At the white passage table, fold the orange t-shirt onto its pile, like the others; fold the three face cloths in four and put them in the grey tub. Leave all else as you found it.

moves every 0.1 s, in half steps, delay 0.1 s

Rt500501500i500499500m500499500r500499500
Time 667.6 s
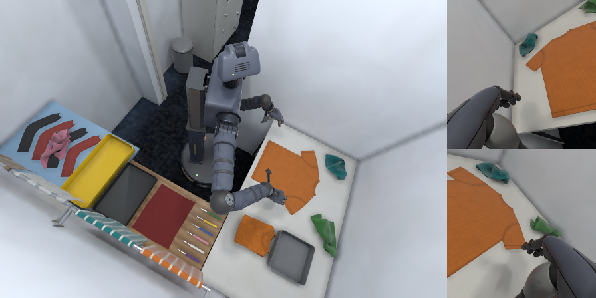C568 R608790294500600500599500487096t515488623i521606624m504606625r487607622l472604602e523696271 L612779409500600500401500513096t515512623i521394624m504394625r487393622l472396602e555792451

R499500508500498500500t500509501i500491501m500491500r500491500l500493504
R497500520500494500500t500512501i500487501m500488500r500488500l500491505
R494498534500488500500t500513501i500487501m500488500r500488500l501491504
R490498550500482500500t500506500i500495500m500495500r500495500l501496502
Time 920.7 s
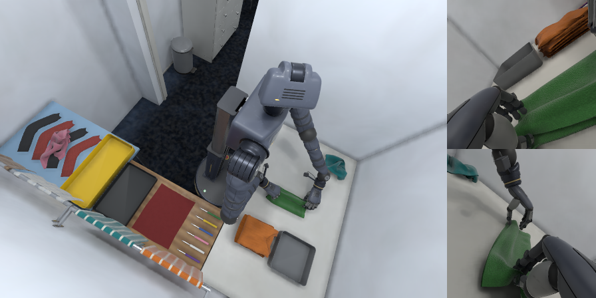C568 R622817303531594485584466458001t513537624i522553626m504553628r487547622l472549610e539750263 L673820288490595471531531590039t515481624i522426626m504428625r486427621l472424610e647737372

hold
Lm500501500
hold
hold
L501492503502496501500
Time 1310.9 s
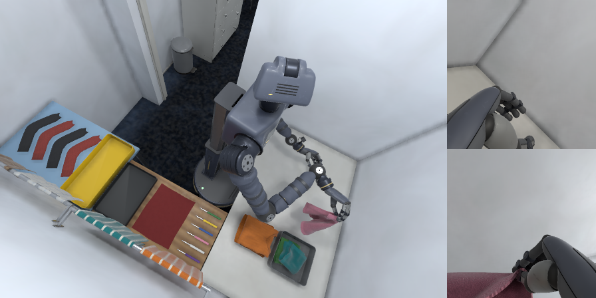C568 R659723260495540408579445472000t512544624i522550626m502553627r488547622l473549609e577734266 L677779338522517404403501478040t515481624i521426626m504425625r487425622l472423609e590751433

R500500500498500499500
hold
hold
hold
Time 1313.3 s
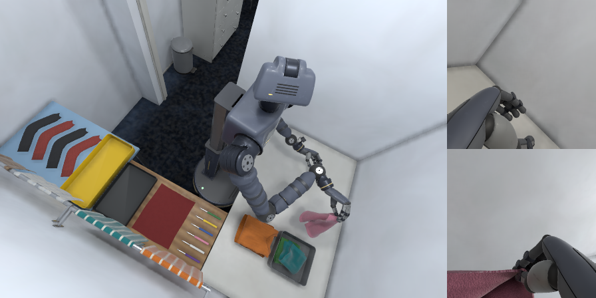C568 R659723260495539408579445473000t512544624i522550626m502553627r488547622l473549609e577734266 L677779338522517404402501478040t515481624i521426626m504425625r487425622l472423609e591751433

hold
hold
hold
hold
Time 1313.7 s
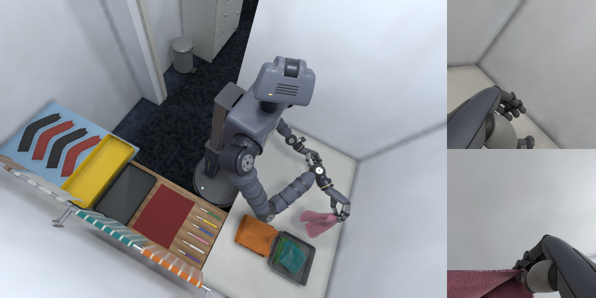C568 R659723260495539408579445473000t512544624i522550626m502553627r488547622l473549609e577734266 L677779338522517404402501478040t515481624i521426626m504425625r487425622l472423609e591751433

hold
hold
hold
hold
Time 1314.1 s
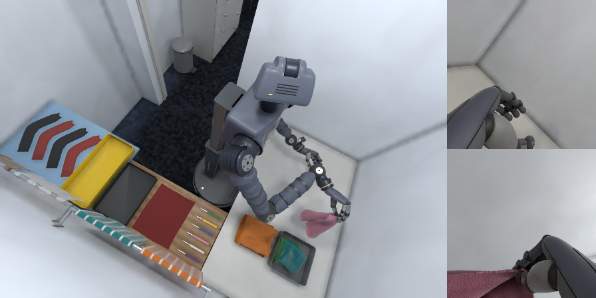C568 R659723260495539408579445473000t512544624i522550626m502553627r488547622l473549609e577734266 L677779338522517404402501478040t515481624i521426626m504425625r487425622l472423609e591751433

hold
hold
hold
hold
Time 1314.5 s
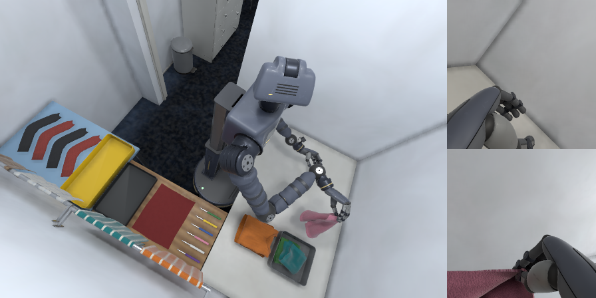C568 R659723260495539408579445473000t512544624i522550626m502553627r488547622l473549609e577734266 L677779338522517404402501478040t515481624i521426626m504425625r487425622l472423609e591751433

hold
hold
hold
hold
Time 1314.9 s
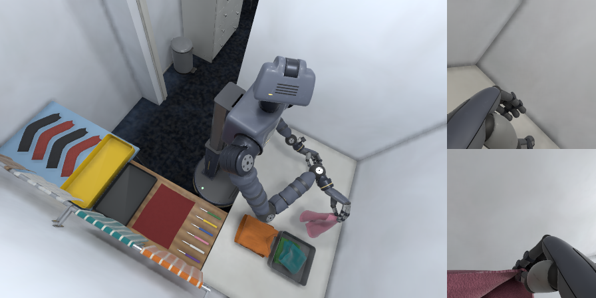C568 R659723260495539408579445473000t512544624i522550626m502553627r488547622l473549609e577734266 L677779338522517404402501478040t515481624i521426626m504425625r487425622l472423609e591751433

hold
hold
hold
hold
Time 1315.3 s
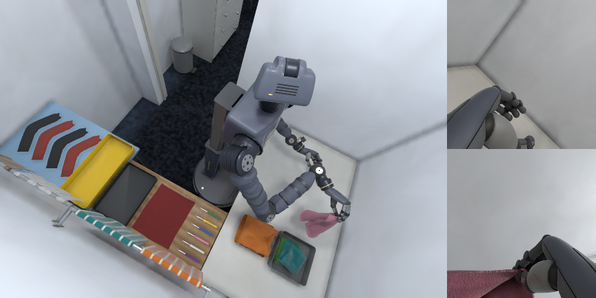C568 R659723260495539408579445473000t512544624i522550626m502553627r488547622l473549609e577734266 L677779338522517404402501478040t515481624i521426626m504425625r487425622l472423609e591751433

hold
hold
hold
hold
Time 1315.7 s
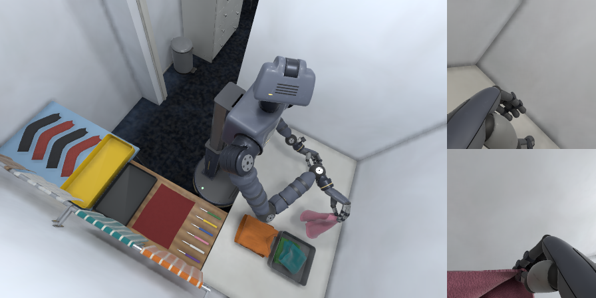C568 R659723260495539408579445473000t512544624i522550626m502553627r488547622l473549609e577734266 L677779338522517404402501478040t515481624i521426626m504425625r487425622l472423609e591751433

hold
hold
hold
hold
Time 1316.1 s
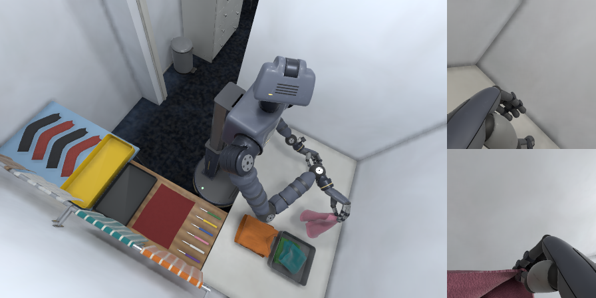C568 R659723260495539408579445473000t512544624i522550626m502553627r488547622l473549609e577734266 L677779338522517404402501478040t515481624i521426626m504425625r487425622l472423609e591751433

hold
hold
hold
hold
hold
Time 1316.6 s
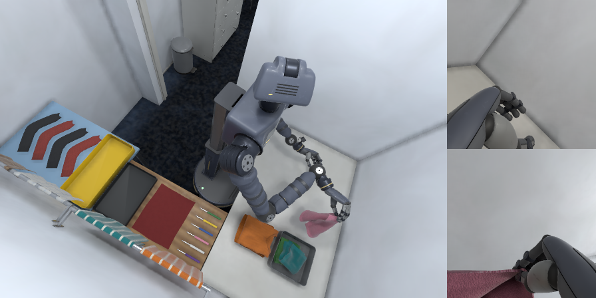C568 R659723260495539408579445473000t512544624i522550626m502553627r488547622l473549609e577734266 L677779338522517404402501478040t515481624i521426626m504425625r487425622l472423609e591751433

hold
hold
hold
hold
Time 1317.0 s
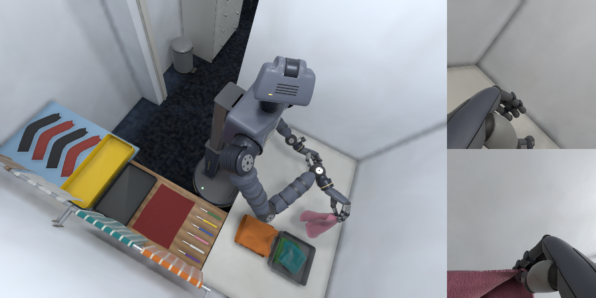C568 R659723260495539408579445473000t512544624i522550626m502553627r488547622l473549609e577734266 L677779338522517404402501478040t515481624i521426626m504425625r487425622l472423609e591751433

hold
hold
hold
hold
R499500502499496502500 L498500499t500496501i500505500m500504501r500505500l500504500
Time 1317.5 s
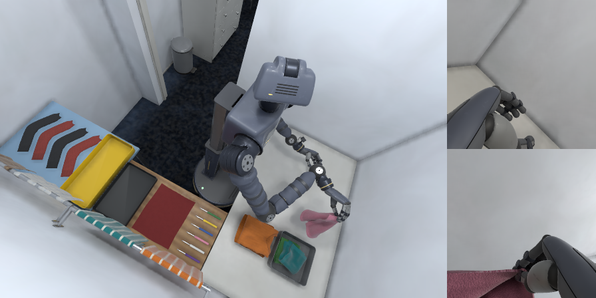C568 R659723260495539408579445473000t512544624i522550626m502553627r488547622l473549609e577734266 L677779338522517404402501478040t515481624i521426626m504425625r487425622l472423609e591751433

R500500504499490502500 L497500497
R500500506502484501500 L496500494t500499500i500501500m500501500l500504500
R500500506502478501500e476498474 L496500492t501491498i500505499m500503499
R498500506499472502500 L496500492500502500500t500498500i500501500m500502500
